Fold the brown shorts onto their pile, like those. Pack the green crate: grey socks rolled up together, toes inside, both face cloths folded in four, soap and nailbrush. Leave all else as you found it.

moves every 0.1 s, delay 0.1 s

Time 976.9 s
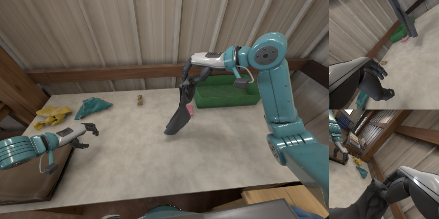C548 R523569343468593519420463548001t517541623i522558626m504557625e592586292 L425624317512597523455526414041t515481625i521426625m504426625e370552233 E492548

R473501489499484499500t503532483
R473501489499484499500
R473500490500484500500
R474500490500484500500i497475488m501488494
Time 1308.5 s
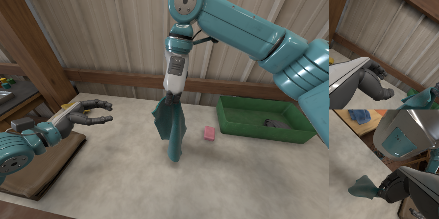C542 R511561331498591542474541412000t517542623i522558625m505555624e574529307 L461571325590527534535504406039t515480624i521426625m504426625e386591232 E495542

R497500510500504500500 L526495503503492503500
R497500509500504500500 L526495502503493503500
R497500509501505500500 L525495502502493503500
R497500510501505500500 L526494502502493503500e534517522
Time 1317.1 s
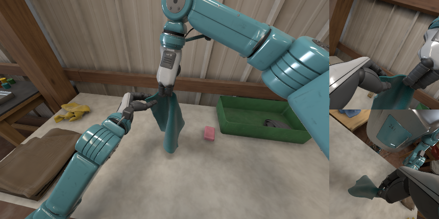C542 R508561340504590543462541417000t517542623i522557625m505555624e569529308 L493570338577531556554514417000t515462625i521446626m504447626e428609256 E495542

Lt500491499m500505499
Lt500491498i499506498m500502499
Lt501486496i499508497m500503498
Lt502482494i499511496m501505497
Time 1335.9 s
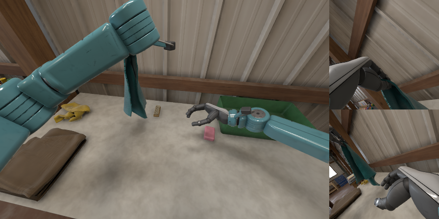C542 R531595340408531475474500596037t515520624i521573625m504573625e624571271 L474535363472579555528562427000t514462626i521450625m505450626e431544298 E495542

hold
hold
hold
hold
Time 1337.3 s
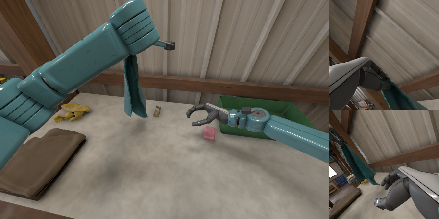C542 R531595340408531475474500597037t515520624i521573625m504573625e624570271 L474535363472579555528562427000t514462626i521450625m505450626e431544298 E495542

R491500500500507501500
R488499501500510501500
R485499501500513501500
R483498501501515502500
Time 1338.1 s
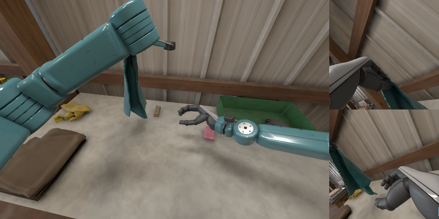C542 R520594341404527508508498600038t515520624i521573625m504573625e621562279 L474535363472579555528562427000t514462626i521450625m505450626e431544298 E495542

R482500501500516501500
R481500501501516501500
R481500501501516501500
R481500501500516502500
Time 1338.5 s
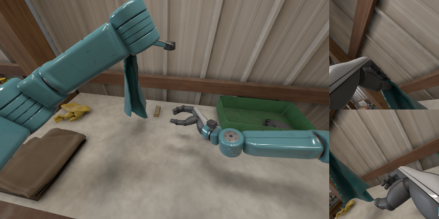C542 R512594343408525530530498595038t515520624i521573625m504573625e613566287 L474535363472579555528562427000t514462626i521450625m505450626e431544298 E495542

R481499501501516502500
R481499501501515502500
R481499502501516502500
R480499502500516502500
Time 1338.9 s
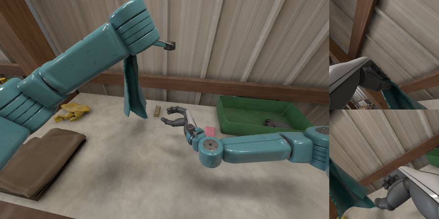C542 R504594344416522550551498586038t515520624i521573625m504573625e599574293 L474535363472579555528562427000t514462626i521450625m505450626e431544298 E495542

R480499501501516501500
R480499501501516501500
R480499501501516502500
R480499501501515502500e455523496
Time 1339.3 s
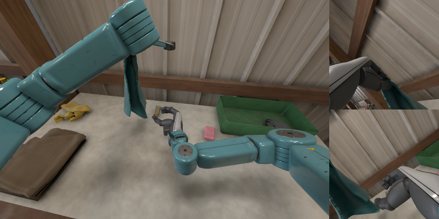C542 R496593345430520568569499572038t515520624i521573625m504573625e580582296 L474535363472579555528562427000t514462626i521450625m505450626e431544298 E495542

R482500501500514502500e459525490
R485500501500513501500e463521488
R489499501501509501500e473515491
R493499500501505501500e484510493
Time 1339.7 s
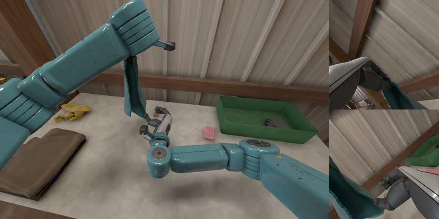C542 R490593346444518581582500557038t515520624i521573625m504573625e565591292 L474536363472579555528562427000t514462626i521450625m505450626e431544298 E495542

R497500500
R499500500500501500500
hold
R500500500
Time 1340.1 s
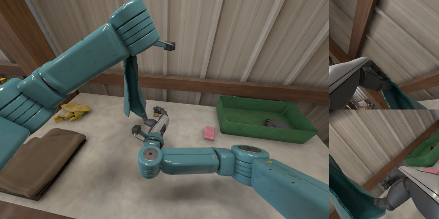C542 R489593346446518583584500554038t515520624i521573625m504573625e563592291 L474535363472579555528562427000t514462626i521450625m505450626e431544298 E495542

hold
hold
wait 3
R499500502
R498501504e498504496
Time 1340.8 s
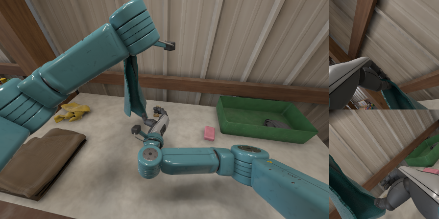C542 R489593346446518583584500554038t515520624i521573625m504573625e563592291 L474535363472579555528562427000t514462626i521450625m505450626e431544298 E495542

R496501507e496506495
R495501510e495505496
R494501514
R493502515
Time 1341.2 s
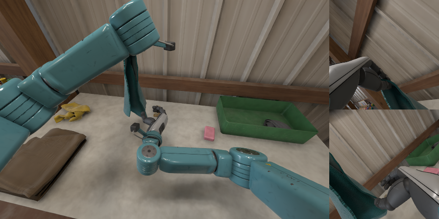C542 R487593350446518583584500554038t515520624i521573625m504573625e561593290 L474535363472579555528562427000t514462626i521450625m505450626e431544298 E495542

R492501515
R492501515
R493501514
R495501512
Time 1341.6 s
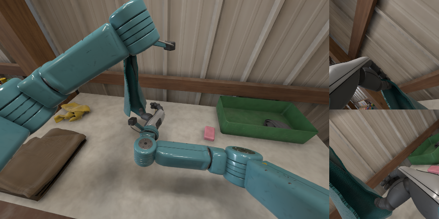C542 R484594356446518583584500554038t515520624i521573625m504573625e557592291 L474535363472579555528562427000t514462626i521450625m505450626e431544298 E495542

R496501509
R497501505
hold
R500500501
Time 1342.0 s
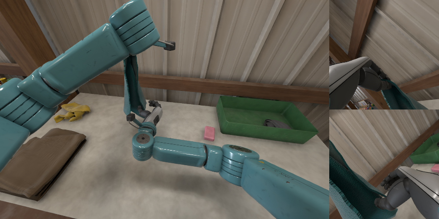C542 R482594359446518583584500554038t515520624i521573625m504573625e555591291 L474535363472579555528562427000t514462626i521450625m505450626e431544298 E495542

Rt501503500i500497500m500498500
Rt501505500i500495500m500496500
Ri500495500
Rt500504500i500495500m500496500
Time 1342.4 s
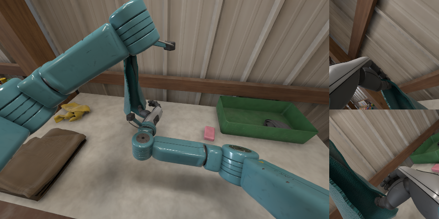C542 R482594360446518582584500555030t515524624i521569625m504570625e555591291 L474535363472579555528562427000t514462626i521450625m505450626e431544298 E495542

Rt500503500i500495500m500496500
Rt500503500i500495500m500496500
Rt500503500i500495500m500496500
Rt500504500i500495500m500496500
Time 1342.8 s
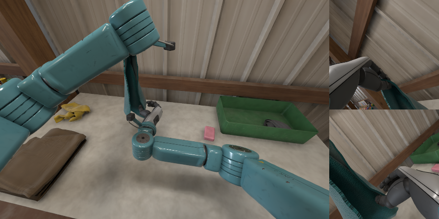C542 R482594360446518582584500554022t516527624i521564625m505565625e555591291 L474535363472579555528562427000t514462626i521450625m505450626e431544298 E495542

Ri500495500m500496500
Rt500504500i500495500m500496500
Rt500504500i500495500m500496500
Rt499504500i500494500m500496500
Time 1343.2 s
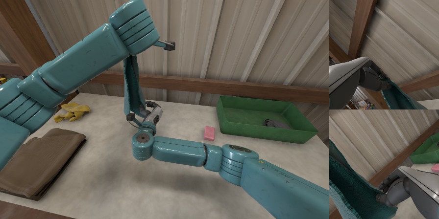C542 R482594360446518582584500554011t516532624i521557626m505560625e555591291 L474535363472579555528562427000t514462626i521450625m505450626e431544298 E495542

Rt499504500i500494500m500496500
Rt500504500i500494499m500496500
Rt500504500i500494498m500496500
Rt500505500m500496500
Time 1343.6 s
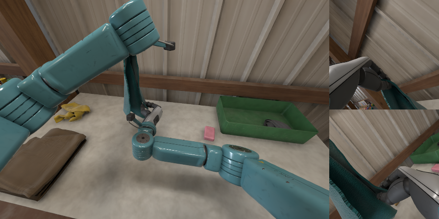C542 R482594360446518582584500554003t515536625i521551626m505555625e555591291 L474535363472579555528562427000t514462626i521450625m505450626e431544298 E495542

Rt500506500i500495499m500496500
Rt500507499m500495500
Rt500502499i499499500m500495500
Rm500494500
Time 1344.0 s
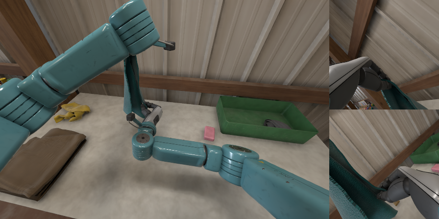C542 R482594360446518582584500554000t514536626i522551626m504551626e555591291 L474535363472579555528562427000t514462626i521450625m505450626e431544298 E495542

Rt501509498i499495498m500499499
Rt502514496i499492497m500499498
Rt502518495i499490496m500498497
hold
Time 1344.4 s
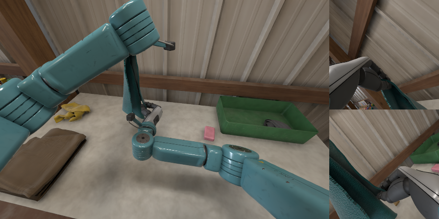C542 R482594360446518582584500554000t515537625i521551626m504551625e555591291 L474535363472579555528562427000t514462626i521450625m505450626e431544298 E495542

hold
hold
Ri499490496
hold
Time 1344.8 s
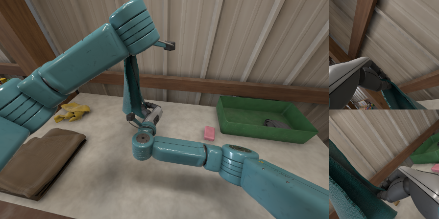C542 R482594360446518582584500554000t515537625i521551626m504551625e555591291 L474535363472579555528562427000t514462626i521450625m505450626e431544298 E495542

hold
hold
hold
hold
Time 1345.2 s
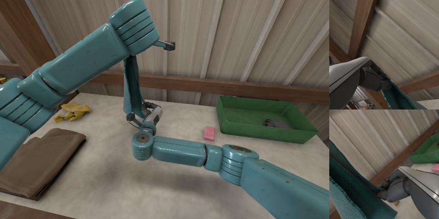C542 R482594360446518582584500554000t515538625i522552626m504551625e555591291 L474535363472579555528562427000t514462626i521450625m505450626e431544298 E495542

hold
hold
hold
hold
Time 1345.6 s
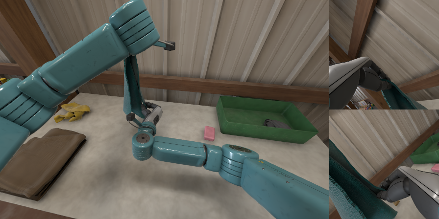C542 R482594360446518582584500554000t515538625i522552626m504551625e555591291 L474535363472579555528562427000t514462626i521450625m505450626e431544298 E495542

hold
hold
hold
hold
hold
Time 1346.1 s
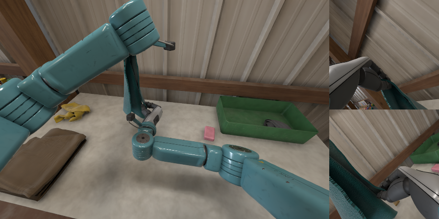C542 R482594360446518582584500554000t515538625i522552626m504551625e555591291 L474535363472579555528562427000t514462626i521450625m505450626e431544298 E495542

hold
R502500499500498500500 L500500499
R505499498500496500500 L500501498500501500500
R509499496500493500500e522498503 L499502496500502499500
R512499495500490500500e531497503 L498503494500504498500
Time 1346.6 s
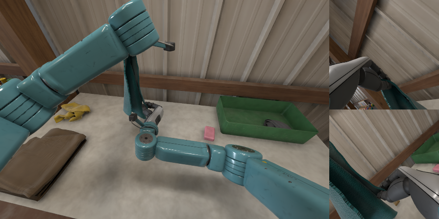C542 R484594359442518579581500559000t515538625i522552626m504551625e560591292 L474536362473579556528562426000t514462626i521450625m505450626e430545297 E495542

R515498493500487500500e539496502 L498505492499505497500
R517498492500486500500 L499506491499506497500
R519497492500485500500 L499505491499506497500
R518497492500484500500 L498505491500506498500
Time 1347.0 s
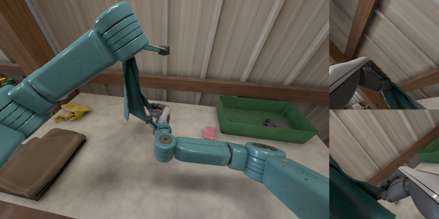C542 R490593355428518567568500574000t515538625i521551626m504551625e577589292 L473538359481580557524560424000t514462626i521450625m505450626e425548296 E495542

R518497492501484500500 L497505491500506497500
R518497493500485500500 L498505491499506497500
R518497493500485500500 L498505491499506497500
R517497493500485500500 L498505491499506498500
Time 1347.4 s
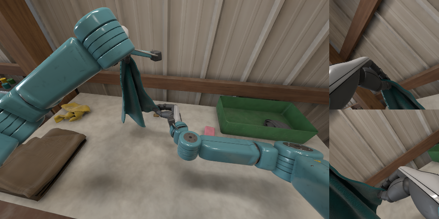C542 R497592351415518549550500587000t515538625i521551626m504550625e595584289 L473540355490581558519559421000t514462626i521450625m505450626e420552294 E495542

R516498493500484500500 L498506491499506497500
R516498493500484500500 L498505491499505497500
R515497494500485500500 L498505491499505497500
R513497495500485500500 L498505492499505498500
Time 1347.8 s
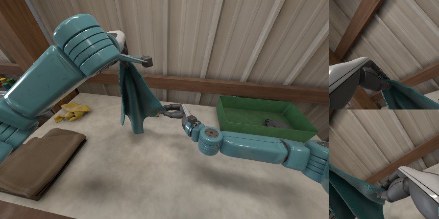C542 R503591347406518529529500596000t515537625i521551626m504550625e607577285 L472542351498582557515557419000t514462626i521450625m505450626e415556292 E495542

R511497496500485500500e519480495 L497506493498505498500
R510497496500484500500e516479497 L498506493498505498500
R510497497500484499500e513483497 L498505492498505497500
R509497497500485499500e510490496 L498506492497505497500e489504494
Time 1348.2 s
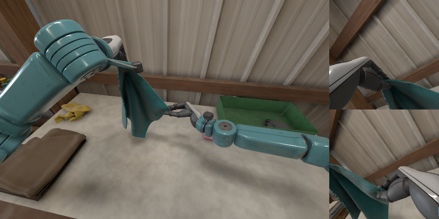C542 R508590345402518507507500600000t515537625i521551626m504550625e614570283 L471545348504583555511554417000t514462626i521450625m505450626e411559290 E495542

R508496497500485499500e507498494 L498506492497505498500
R508496497500484499500e504506493 L498506492498505498500
R509497497500484499500e501511493 L498506493498505498500
R508499497500485499500e498512495 L498506493498504498500
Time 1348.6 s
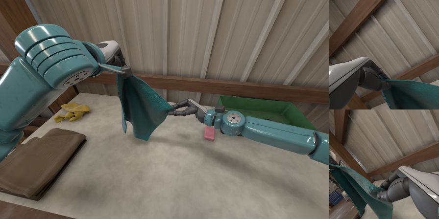C542 R511588343403519488488500599000t515537625i521551626m504550624e616570281 L471547345510585552507552415000t514462626i521450625m505450626e408560288 E495542

R507497497500485499500e496509498 L498506492498504497500
R508495496501485499500e495504502 L498506492497505497500
R508494496502485497500e496499505 L497507492497505498500
R508493496504486495500e498494507 L496509492497505498500
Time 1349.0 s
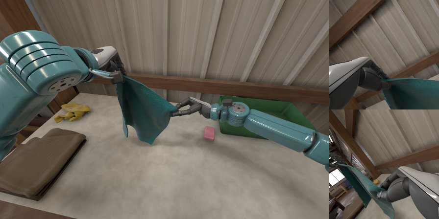C542 R515587341408521468467500594000t515537625i521551626m504550624e615573280 L470550342517586548503548413000t514462626i521450625m505450626e404563285 E495542

R507492496506490492500e501487507 L496509492496504498500
R506490497508494491500 L496509491496504498500
R506490496510497490500 L496509492497503498500
R505490497510499489500 L496510493497503498500
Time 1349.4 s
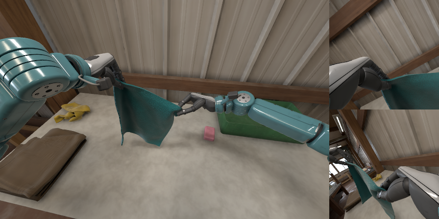C542 R518584339417538459454494589000t515537625i521551626m504550624e616567283 L469554338523588542499544410000t515462626i521450625m505450626e400566280 E495542

R504490498510500489500 L496509494497503498500
R504489497511500489500 L496509494496502499500
R504490496511501489500 L496508494497502499500
R503490497510502489500 L497509494497502499500
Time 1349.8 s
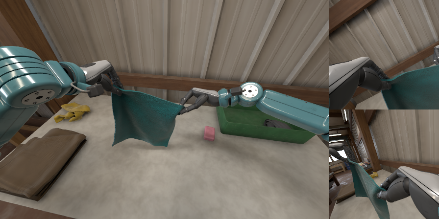C542 R520580338424556467453488588000t515537625i521551626m504550624e620558282 L467558335526589537497539408000t515462626i521450625m505450626e397568277 E495542

R502490497509503489500 L497508495497502499500
R502490496509504488500 L497508496497502499500
R502491496509506489500 L497507496498502499500
R501491496509507490500e505478497 L498507496498502499500
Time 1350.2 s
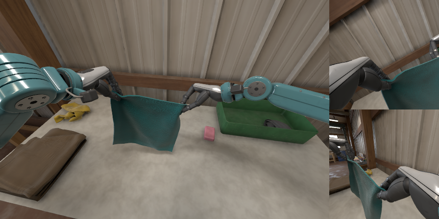C542 R521577337433572480457484589000t515537625i521551626m504550624e622549281 L466562333528590533495536407000t515462626i521450625m505450626e394570274 E495542

R501491496509507490500 L499507497498502499500
R501491497509507489500 L498506498498502499500
R501491497508507490500 L498506497498502499500
R500491497508507490500 L498507497498502499500
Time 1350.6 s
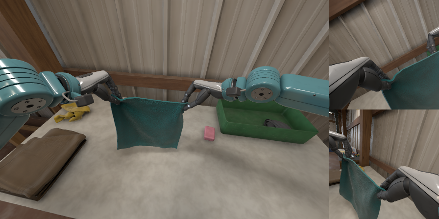C542 R522574336443582496463479590000t515538625i521551626m504550625e623543281 L465564331531590530492533406000t515462626i521450625m505450626e393571271 E495542

R500492496509508490500 L499507497499502499500
R500492497509508490500 L499506498499502499500
R500492497508507491500 L498506498498502499500
R500493498507506492500 L498505498
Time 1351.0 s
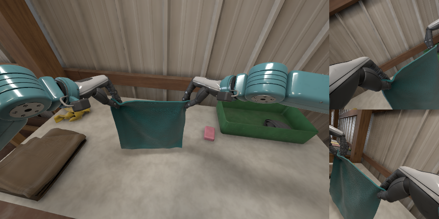C542 R523570335456589512470472591000t515538625i521551626m504550625e621541283 L465567330533591527490532406000t515462626i521450625m505450626e391573269 E495542

R500495498505504494500 L499503498499501499500
R500497499503502497500 L500502499
R501499499501501499500
hold
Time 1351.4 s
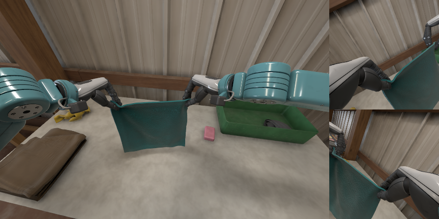C542 R523569335461590519472469591000t515538625i521551626m504550625e619540285 L465568330534590526490531405000t515462626i521450625m505450626e391573268 E495542

hold
hold
hold
hold
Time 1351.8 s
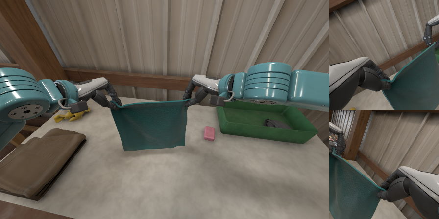C542 R523569335461590519472469591000t515538625i521551626m504550625e619540284 L465568330534590526490531405000t515462626i521450625m505450626e391573268 E495542

hold
hold
hold
hold
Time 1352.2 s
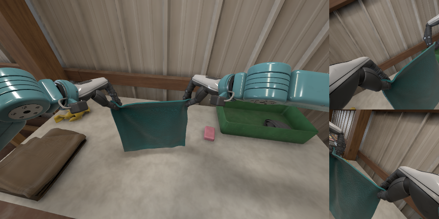C542 R523569335461590519472469591000t515538625i521551626m504550625e619540284 L465568330534590526490531405000t515462626i521450625m505450626e391573268 E495542

hold
hold
hold
hold
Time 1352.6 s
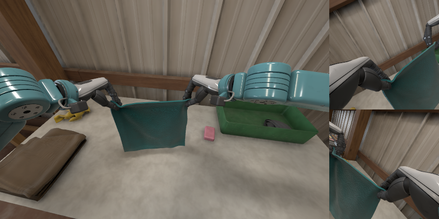C542 R523569335461590519472469591000t515538625i521551626m504550625e619540284 L465568330534590526490531405000t515462626i521450625m505450626e391573268 E495542

hold
hold
R500501500500500499500 L499502499
R500503499 L499505498
R500507497499501498500 L499509497499501500500
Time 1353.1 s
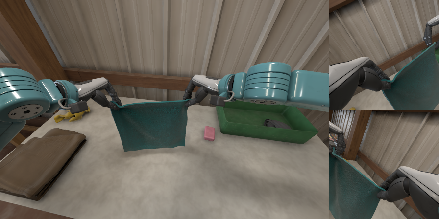C542 R523569335462590519472469591000t515538625i521551626m504550625e619540285 L465568330534590526490531405000t515462626i521450625m505450626e390573267 E495542

R500510496498501498500 L500513496498501501500
R500513496498500497500 L500517496497501501500
R501515497499500497500 L499518497
R500516500499501497500 L499519501498500500500
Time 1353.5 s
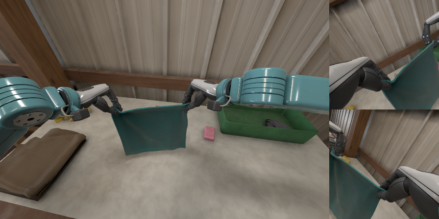C542 R523574333465592517471472592000t515538625i521551626m504550625e619542286 L465574328534591523488528405000t515462626i521450625m505450626e389576264 E495542

R499516505498501497500 L499519505497500500500
R499516510498501497500 L499519509497500500500
R499516512498501497500 L498517512498500501500
R499514513499500497500e494500506 L498515514498500501500
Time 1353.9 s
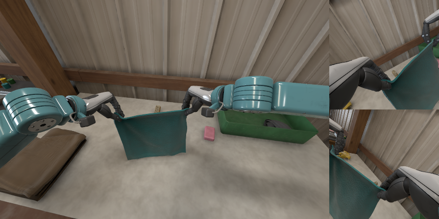C542 R523580335469594516472475593000t515538625i521551626m504550625e617544287 L464581330534592520488525404000t515462626i521450625m505450626e390578263 E495542

R499513515499500497500 L498513516498501500500
R499511517499500498500 L498512517498501500500
R499512517499501498500 L498512517
R499512517 L499512517499501500500
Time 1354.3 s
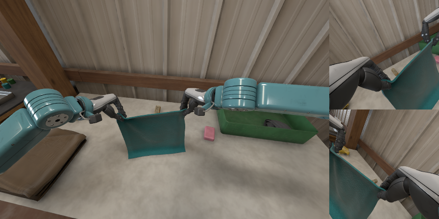C542 R522587342473595514471478593000t515538625i522551626m504550625e613545291 L464588337533593516487522403000t515462626i521450625m505450626e392580264 E495542

R499513516499500499500 L499513516
R499513515499500499500 L498513515499500501500
R499514515 L498513515
R499514515500500499500 L498513515500500501500
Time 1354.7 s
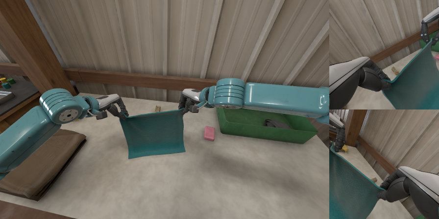C542 R522592349475596513471480594000t515538625i522551626m504550625e610547293 L463594343533593515486520403000t515462626i521450625m505450626e395581266 E495542

R499514515500500499500 L498514515500501501500
R499514515 L499514515
R499514515500500499500 L498514515
R499513515 L498514515500500501500
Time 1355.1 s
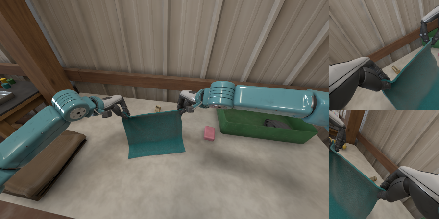C542 R521598355476596512471481594000t515538625i522551626m504550625e606550296 L463599350532594514485520403000t515462626i521450625m505450626e397583268 E495542

R498513515 L498514515
R499514515e490502506 L498514515499500501500
R499514515500501499500e490502506 L499514515
R499513515 L499514515500501501500
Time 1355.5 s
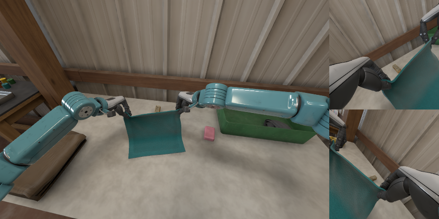C542 R521604361477597512471481594000t515538625i522551626m504550625e602552298 L462605356531594513484518403000t515462626i521450625m505450626e401584270 E495542

R499514515499500499500 L498514515
R499514515 L498513515
R499514514 L498513514499500501500
R499513513 L499513513
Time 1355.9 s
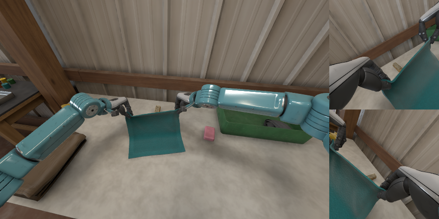C542 R520610368478597511471483594000t515538625i522551626m504550625e598554300 L461611362531594512483518403000t515462626i521450625m505450626e404584273 E495542

R500511512 L499511512
R500508508500500499500 L499507508
R500504505 L499504505
R500501502
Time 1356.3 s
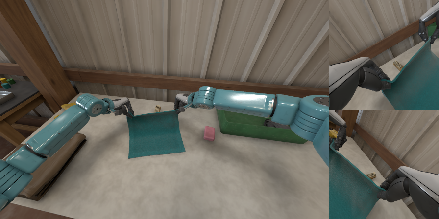C542 R520614372479597511471483594000t515538625i522551626m504550625e595556301 L461615367530595512483517403000t515462626i521450625m505450626e407584275 E495542

hold
hold
R500500500
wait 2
Re501504499
